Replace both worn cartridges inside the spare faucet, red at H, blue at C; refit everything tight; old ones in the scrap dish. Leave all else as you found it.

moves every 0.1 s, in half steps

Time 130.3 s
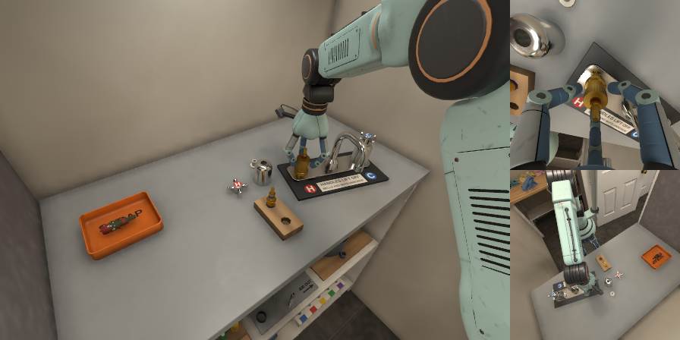C540 R541607390501600499585500553044t500470647i527515647m474515647e555510312

R500500500500394500500
R500500500500394500500
R500500500500394500500
R500500500500394500500
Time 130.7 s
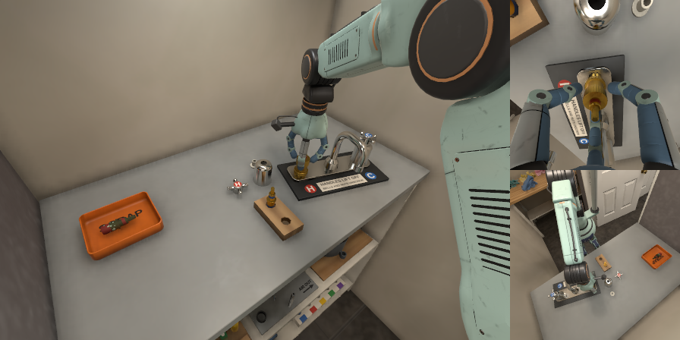C540 R541607390501600500522500598044t500470647i527515647m474515647e555510311

R500500500500396500500
R500500500500394500500
R500500500500394500500
R500500500500394500500
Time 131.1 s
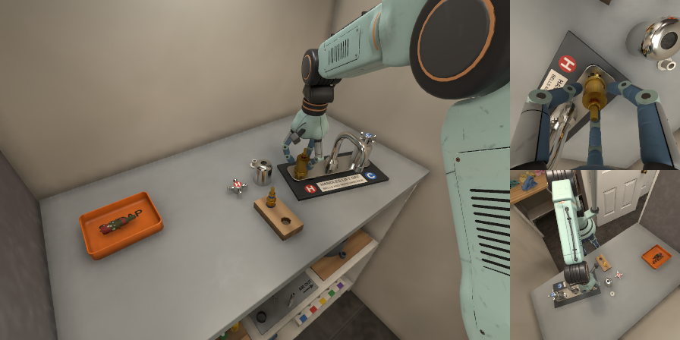C540 R541607390501600500446500584044t500470647i527515647m474515647e555510311

R500500500500396500500
R500500500500394500500
R500500500500394500500
R500500500500396500500
